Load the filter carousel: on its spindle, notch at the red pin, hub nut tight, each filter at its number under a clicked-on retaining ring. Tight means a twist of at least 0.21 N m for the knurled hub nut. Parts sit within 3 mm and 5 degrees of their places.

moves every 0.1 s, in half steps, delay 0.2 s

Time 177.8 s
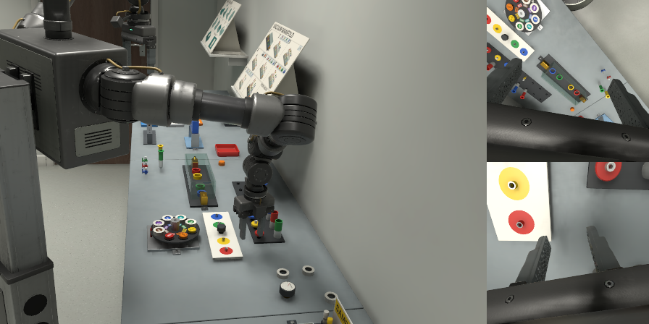C522 R526690554500600501591500542047e539582509 L432582605500600500429500571110e388504651

R610510449501510498500
R606514447498510499500
R607518450498510499500
R590524459
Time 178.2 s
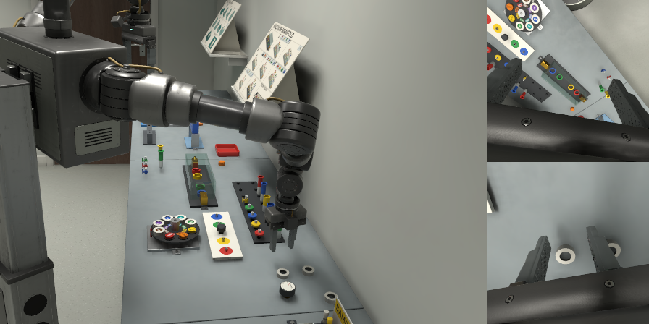C522 R548692543500600501593500536047e538583497 L432582605500600500429500571110e389504652

R560528472501504498500
R532526484
hold
hold
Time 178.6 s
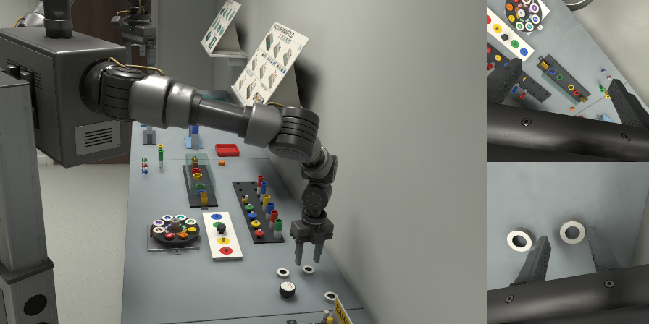C522 R565698535500600501595500532047e538587497 L432582605500600500429500571110e389504652

hold
hold
R502516501
R502530501
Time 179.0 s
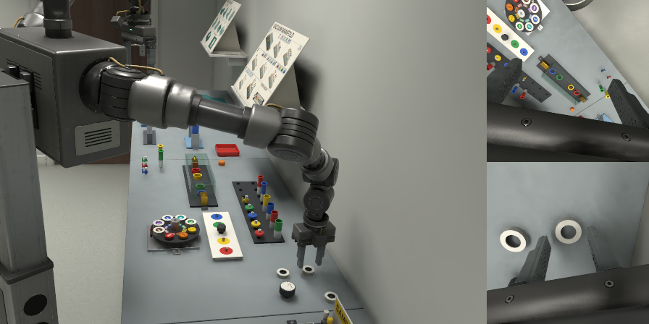C522 R565698535500600501595499532047e538587497 L432582605500600500429500571110e389504652

R499530502
R499518502
R499508502
hold
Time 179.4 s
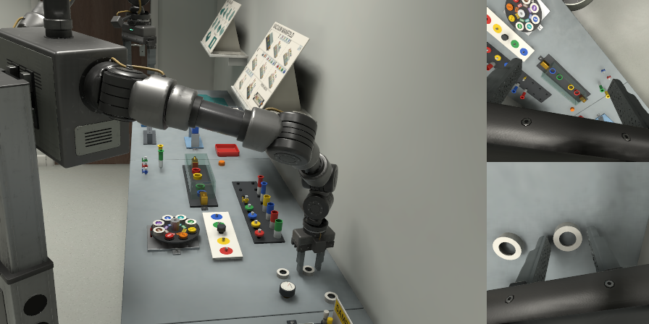C522 R566703535500600501595499532047e538591499 L432582605500600500429500571110e389504652

hold
R500500500500500500460
R500500500500500500460
R500500500500500500460
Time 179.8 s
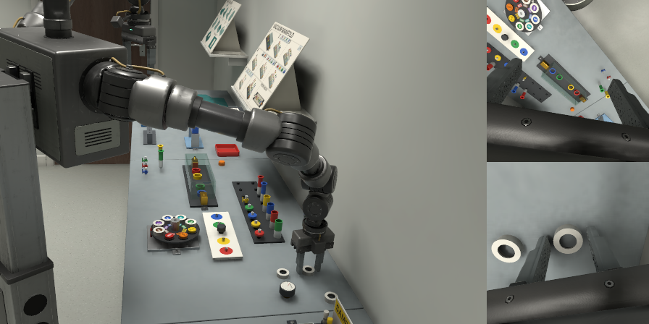C522 R565703535500600501595499532047e537591499 L432582605500600500429500571110e389504652

R500500500500500500463
hold
hold
hold
hold
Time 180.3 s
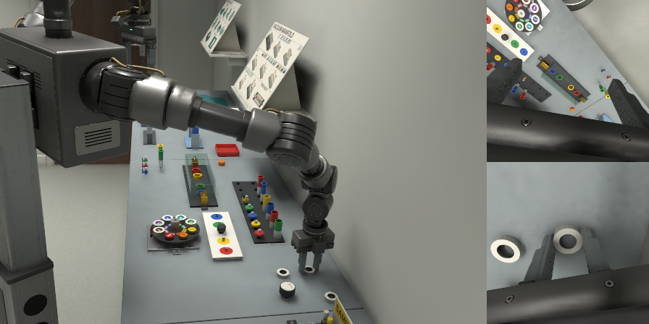C522 R566704535500600501595499532034e537591499 L432582605500600500429500571110e389504652

hold
R497480500
R492458501
R471434509500506500500
R447424518499514502500
R421436529500518500500
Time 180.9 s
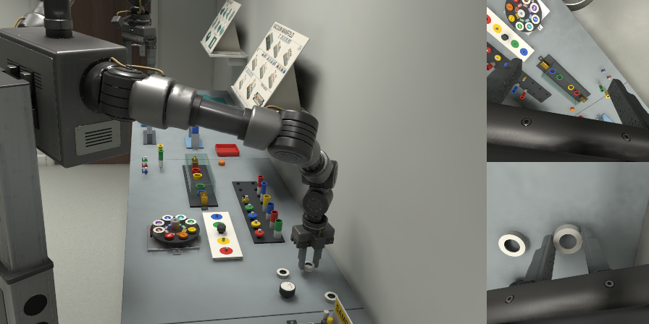C522 R563696536501600501595499531034e538586496 L432582605500600500429500571110e389504652

R405458534500518500500
R395480537499518502500e503490510
R393492540499518502500
R391500539499520502500
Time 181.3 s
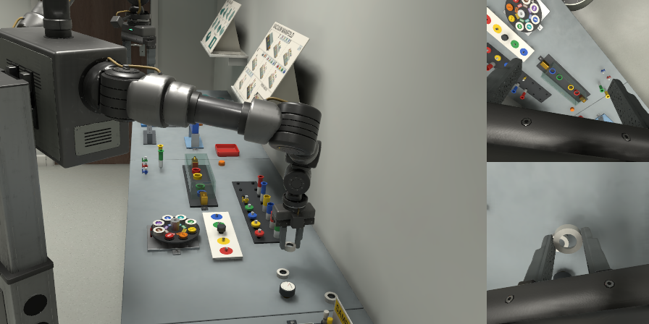C522 R548687541501600501598499520034e538582492 L432582605500600500429500571110e389504652

R391500539500520503500
R391500539502518501500
R391500539500518500500
R391502539500518500500e499516579
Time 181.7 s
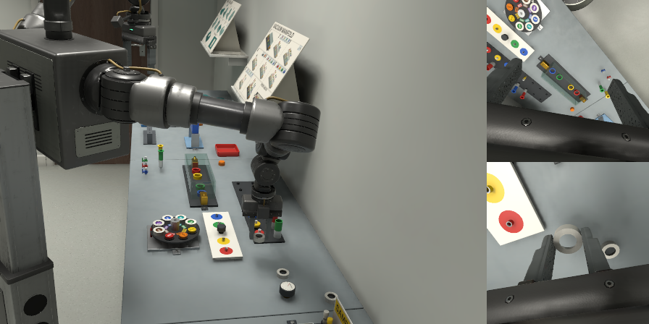C522 R523686551501600501600499505034e539584501 L432582605500600500429500571110e388504651

R390500541499518502500
R390500541499518502500
R391502539500520500500
R394506539502520501500
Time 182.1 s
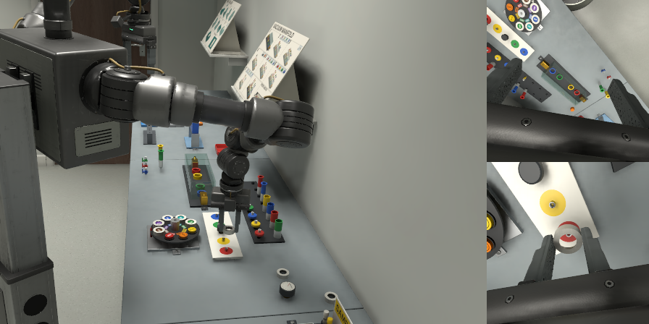C522 R504686558500600500600500494034e538587514 L432582605500600500429500571110e388504651

R399510535502518501500
R423516527500512500500e465528588
R450520518e472522561
R476516509
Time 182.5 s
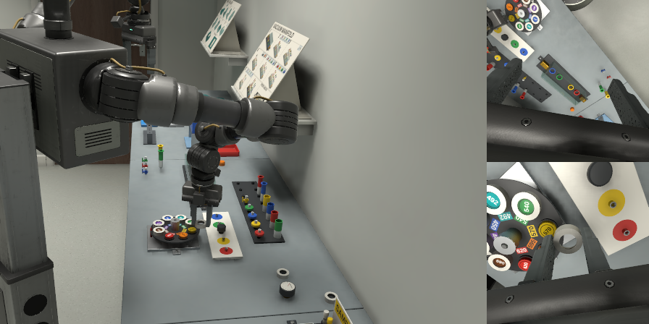C522 R482688566501600501598500481034e531595540 L432582605500600500429500571110e388504651

hold
hold
hold
hold
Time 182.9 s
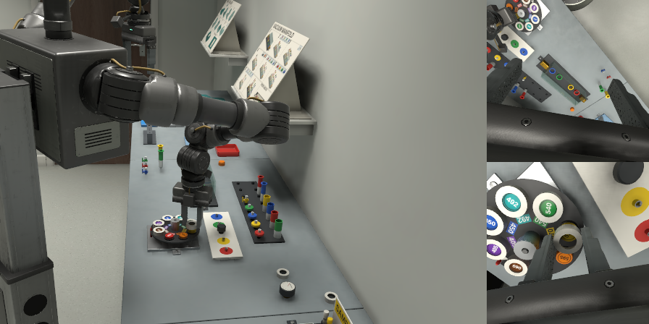C522 R478691567501600500598500480034e529597544 L432582605500600500429500571110e388504651

R502512501
R502522501
R502524501
R500518500
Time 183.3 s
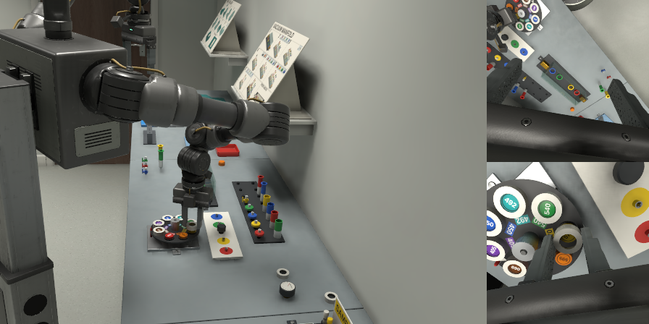C522 R479693567501600500598500480034e529599543 L432582605500600500429500571110e388504651

R500516500
R500518500
R500522500
R500528500
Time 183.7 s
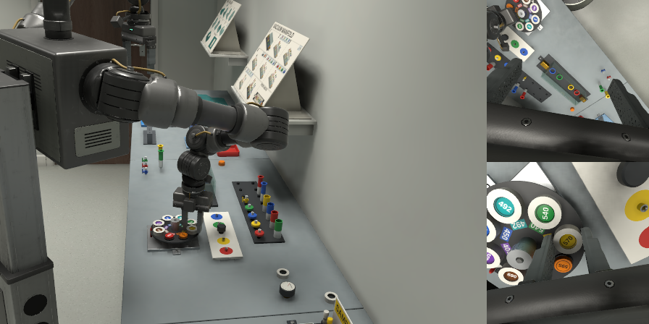C522 R479695567501600501598499480034e528600543 L432582604500600500429500571110e388504651

hold
hold
R501510498
R501498498
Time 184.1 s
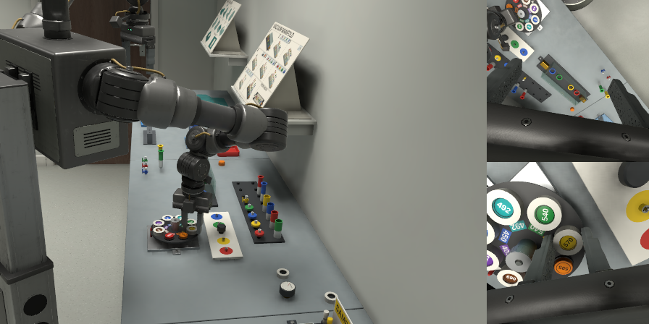C522 R479696567501600501598499480034e528601542 L432582604500600500429500571110e388504651

R501496498
hold
hold
hold
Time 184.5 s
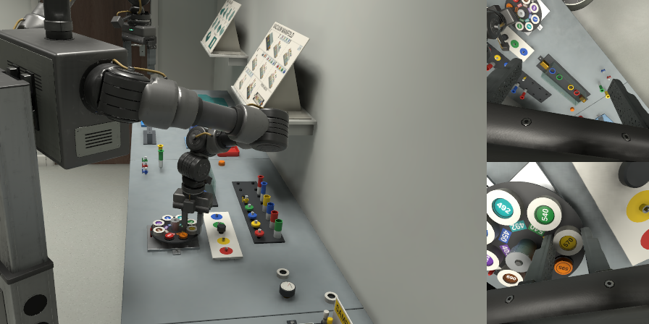C522 R479696567500600501598500480034e528601542 L432582605500600500429500571110e388504651

hold
R501496498500500500510
R501496498500500500506
hold
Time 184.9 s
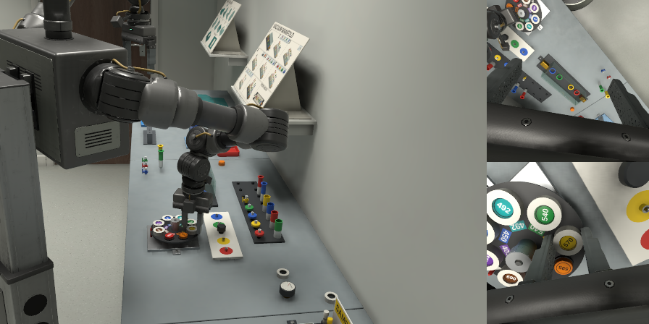C522 R479696567501600501598500480034e528601542 L432582605500600500429500571110e388504651

hold
R499488502
R499470502
R512456494500498500500
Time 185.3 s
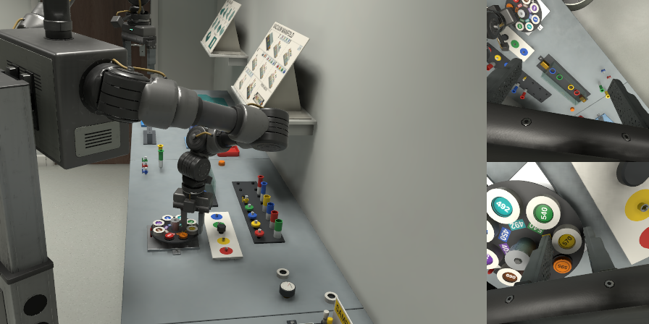C522 R479695567501600501598500480040e528600542 L432582605500600500429500571110e388504651

R535454476
R564466460500498500507
R585486446499496502500e539464390
R594502440499496502500
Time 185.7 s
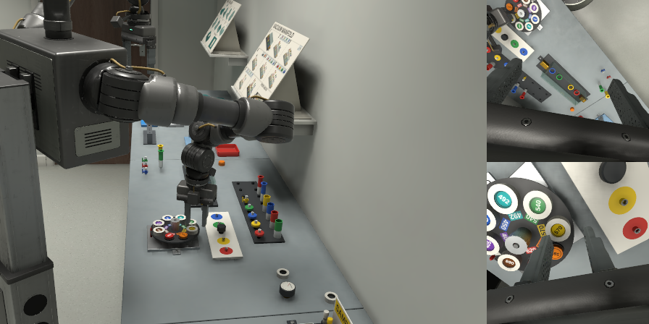C522 R483687564501600501598499481040e531595540 L432582605500600500429500571110e388504651

R600508439500496500500
R600508439
R597508440500496500500
R596508441500496500500
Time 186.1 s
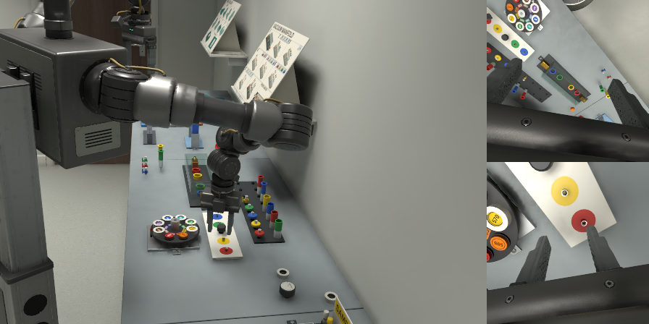C522 R503687552500600501599500484047e538589516 L432582604500600500429500571110e388504651

R597508440500496500500
R597508440501496498500e490482423
R597508440501496498500
R598508441498496499500
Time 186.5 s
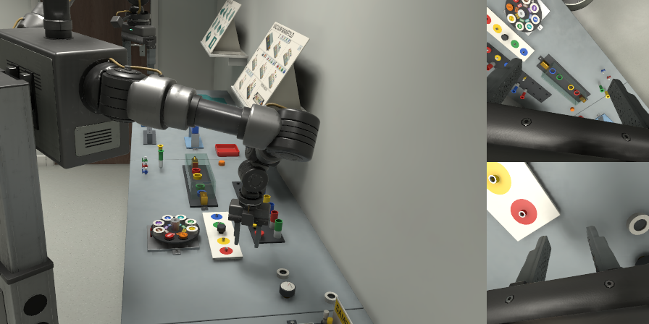C522 R525689539500600501599501487047e537585489 L432582605500600500429500571110e388504651

R598508441498496499500
R597508443
R597508440501496498500
R597508440500496500500
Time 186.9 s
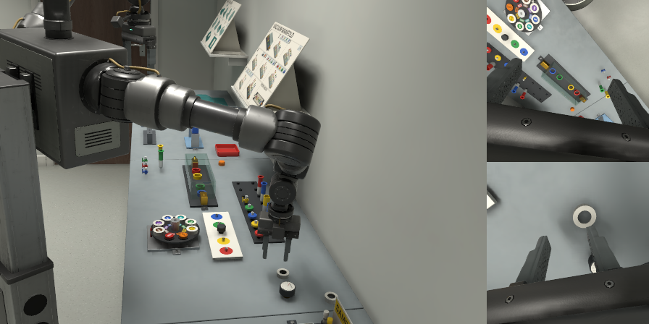C522 R542690528500600500599500489047e535584481 L432582605500600500429500571110e388504651

R597510440500496500500
R594512443498496499500
R594518443500496497500
R579522454
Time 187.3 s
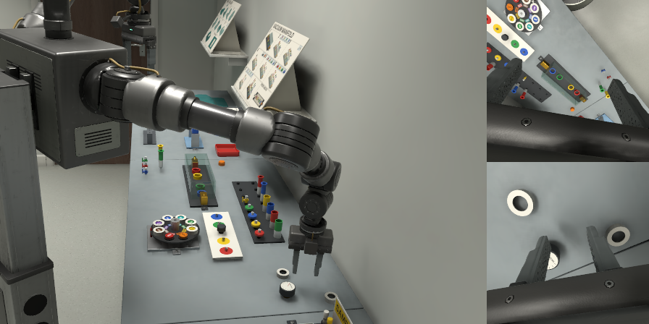C522 R565693514500600500600500492047e534584477 L432582604500600500429500571110e388504651

R552528466
R527524483
R510512493
hold
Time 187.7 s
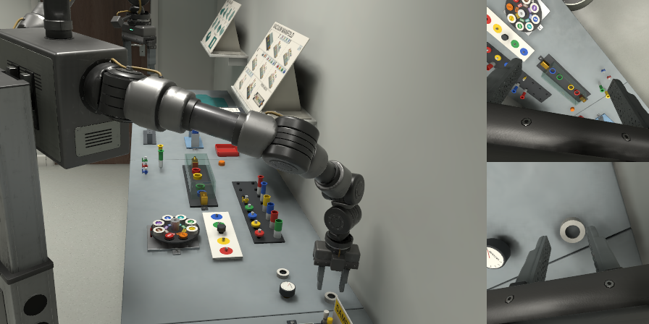C522 R576697507500600501600500493047e535587481 L432582605500600500429500571110e388504651

hold
hold
R500516500
R500530500
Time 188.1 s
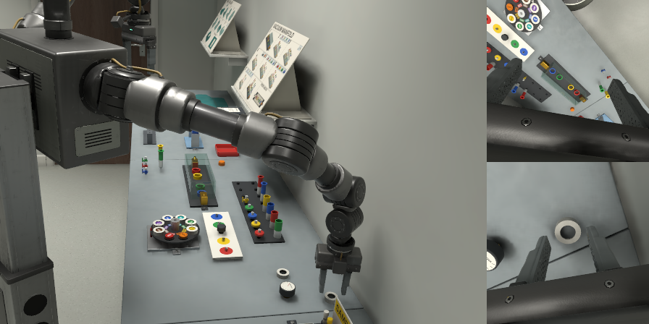C522 R577698507501600501600499493047e535589482 L432582605500600500429500571110e388504651

R499530502
R499520502
hold
R500502500
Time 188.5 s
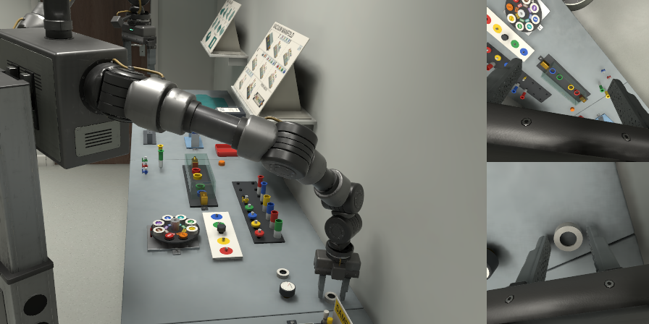C522 R577703507500600501600500493047e535592484 L432582605500600500429500571110e388504651

hold
R500500500500498500460
R500500500500498500460
R500500500500500500460
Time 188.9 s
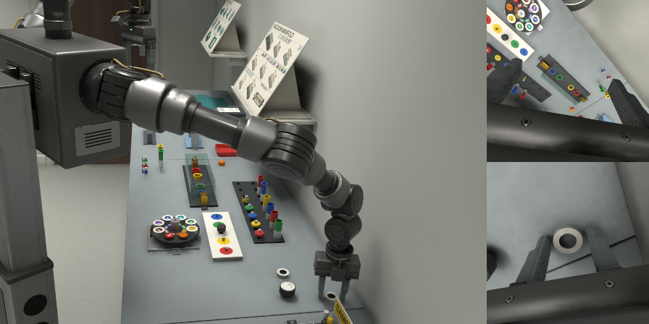C522 R577704507501600501600499493041e535592485 L432582605500600500429500571110e388504651

hold
hold
hold
R496480502e504478495
R491458506500502500500e501464481
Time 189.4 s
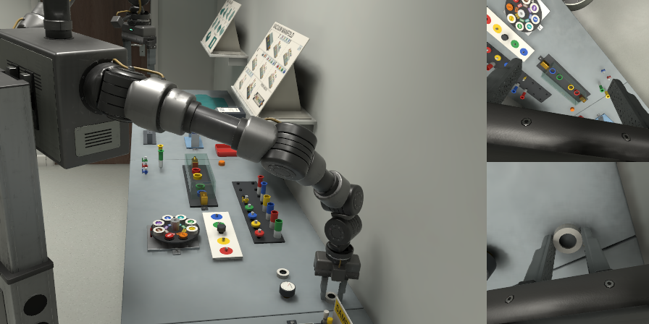C522 R577704507501600501600500493034e535593485 L432582605500600500429500571110e388504651

R473434513500510500500
R449424522500520500500
R425434537500524500500
R408456544500526503500
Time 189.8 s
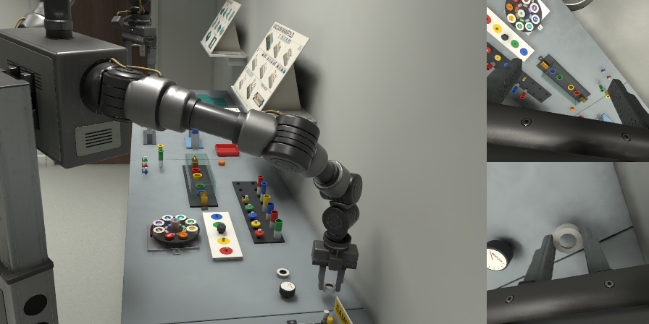C522 R574694508501600501599499489034e535587481 L432582605500600500429500571110e388504651

R399480549500526503500
R399494552500526503500
R396500553499526502500
R395500551499526502500e507506520
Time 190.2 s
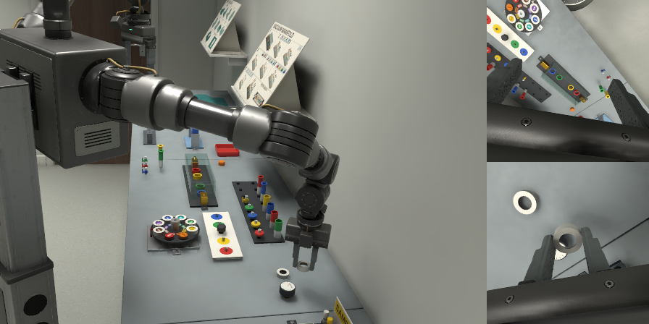C522 R555686517501600501596499471034e533581472 L432582605500600500429500571110e388504651

R395500551502526501500e511504533
R395500551502526501500
R395500551500526500500
R396500553500526500500
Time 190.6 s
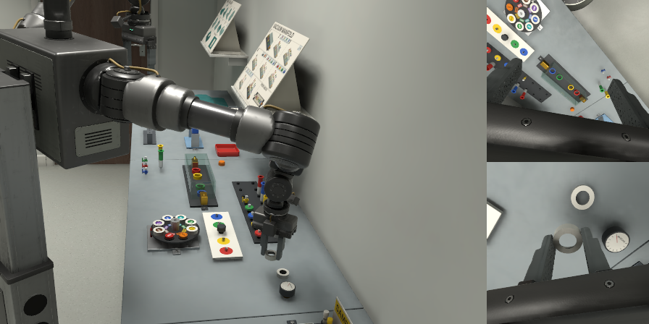C522 R531687529501600501588500452034e535583478 L432582605500600500429500571110e388504651

R398500551502526501500
R398500551500526503500
R396500553499526502500e511524610
R396500553499526502500e504522625
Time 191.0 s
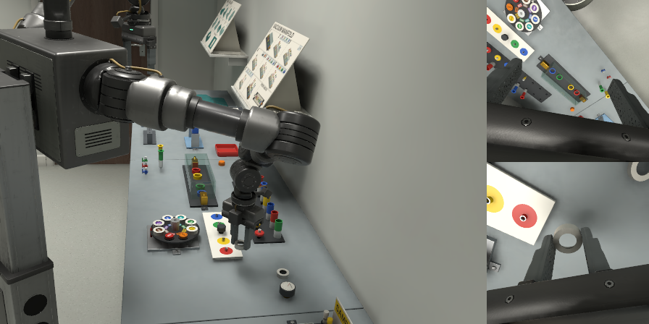C522 R513687538501600501579500439034e537586489 L432582605500600500429500571110e388504651

R395500551500526500500
R396502550500528500500
R399506549500526500500
R406510547499524502500e457522645
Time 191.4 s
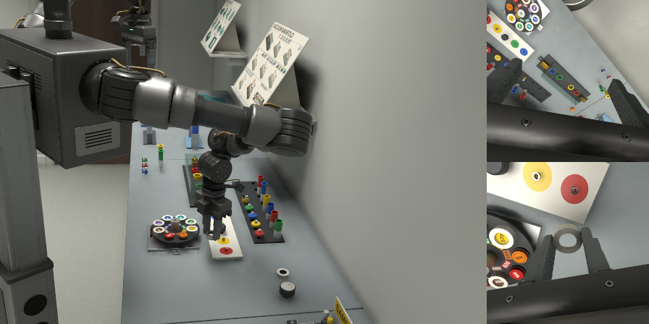C522 R492687549501600501567500426034e537592513 L432582605500600500429500571110e388504651

R427516535499516502500e458510618
R452520524e467510575
R477516511e483508533
R492506501e494506508
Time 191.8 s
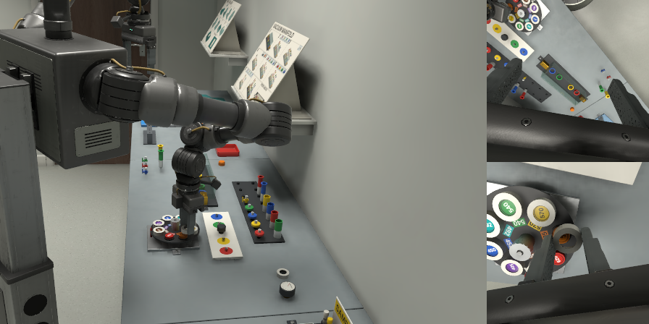C522 R474690558500600500556500417034e528597544 L432582605500600500429500571110e388504651

R501500498e501500498
hold
hold
R499512502
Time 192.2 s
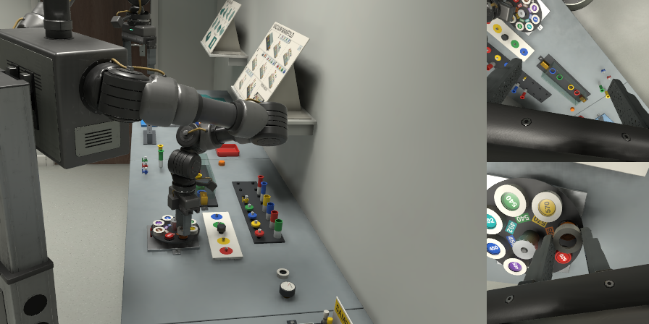C522 R473691558500600500556500417034e528598545 L432582604500600500429500571110e388504651

R500524500
R501526498
R501518498
R500516500
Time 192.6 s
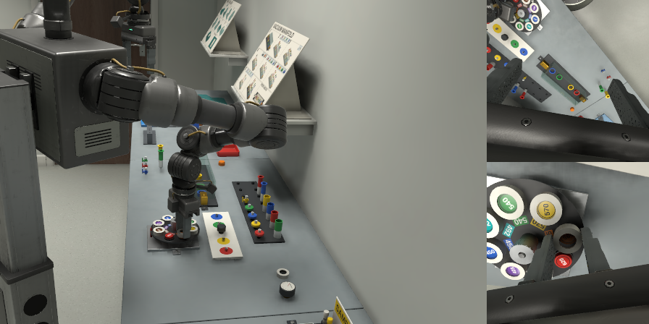C522 R473694558500600500556500417034e527601544 L432582605500600500429500571110e388504651

R500516500
R500524500
R500528500
R500528500
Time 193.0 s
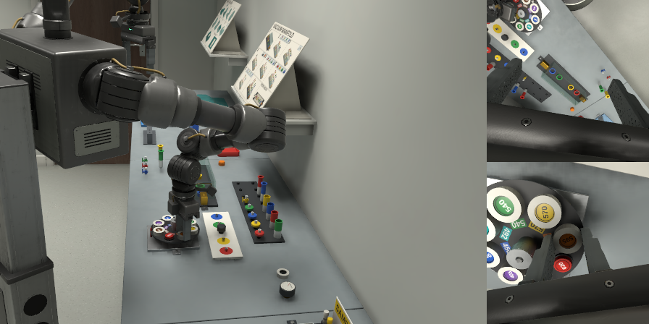C522 R473695558501600500556500417034e527602544 L431582604500600500429500571110e388504651

hold
R501510498500502500500
R501500498
R501498498
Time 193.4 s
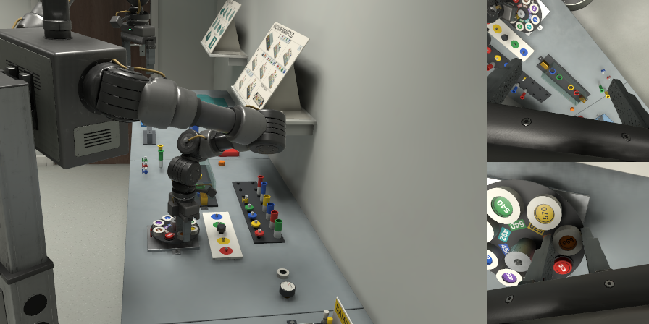C522 R473696558500600500556500417034e527603543 L432582604500600500429500571110e388504651

hold
hold
hold
hold
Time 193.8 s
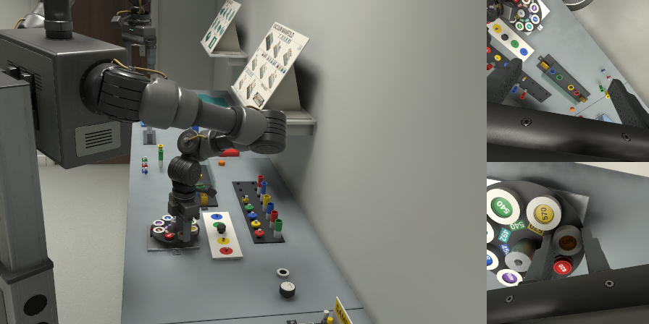C522 R473696558500600500555500417034e527603544 L432582605500600500429500571110e388504651

R500500500500500500510
R500500500500500500506
hold
hold
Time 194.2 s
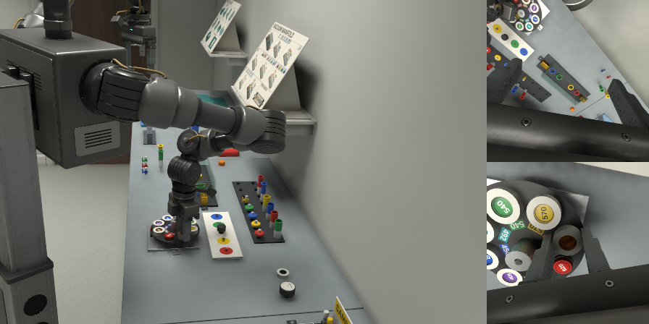C522 R473696558500600500555500417035e527603544 L432582605500600500429500571110e388504651

hold
R500500500
R500494500
R500482500
R499476502
